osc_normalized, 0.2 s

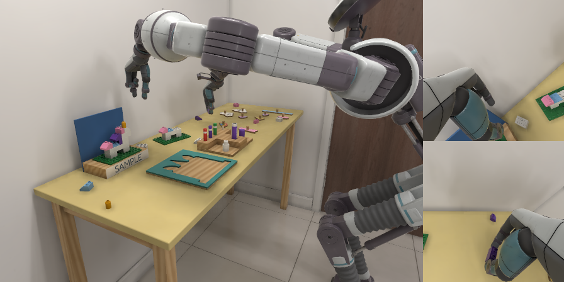R 803 -49 115, -1 0 -100, 71 -71 -1, 13, tips 21 34 153, 23 81 155, 9 55 79. L 900 349 256, 0 1 -100, -98 18 0, 26, tips 21 -26 153, 22 -90 155, 9 -54 93. Base. Camera 92 1189 461, 46 -82 -34, -87 -49 -1

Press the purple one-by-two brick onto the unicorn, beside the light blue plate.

[0.130, 0.258, 0.003, -0.001, -0.004, 0.177, 1.00, 0.000, 0.000, 0.000, 0.000, 0.000, 0.000, 0.000, 0.000, 0.000, 0.000, 0.000, 0.000, 0.000, 0.000, 0.000, 0.57, 0.000, 0.000, 0.000, 0.000, 0.000, 0.000, 0.000, 0.000, 0.000, 0.000, 0.000, 0.000]
